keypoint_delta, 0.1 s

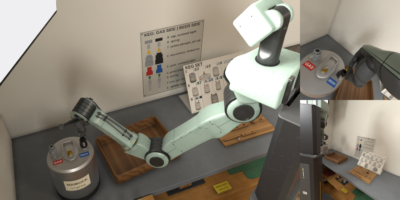R -330 1016 1009, 1 100 1, -42 -1 91, 0, tips 23 46 129, 25 65 131, 8 53 82, -13 50 73. Base. Camera 2115, -2 64 77, 100 3 0

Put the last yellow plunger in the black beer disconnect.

R499511495508500508508500508t500502499i501498499m500500500r500500500 B500500500
